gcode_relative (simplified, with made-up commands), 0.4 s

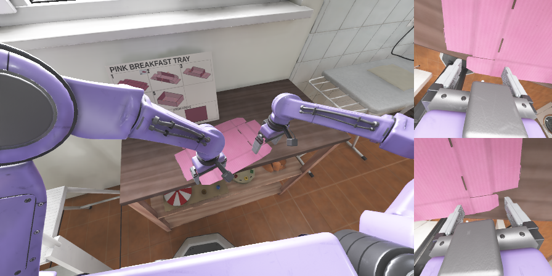R 462 -304 31, -1 4 -100, 34 -94 -4, 94. L 372 -55 30, 1 -4 -100, 34 -94 4, 94. Base. Camera 124 -11 574, 60 -9 -79, -14 -99 0

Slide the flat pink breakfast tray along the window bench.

T1 G91 G1 X0.5 Y0.2 Z-1.2
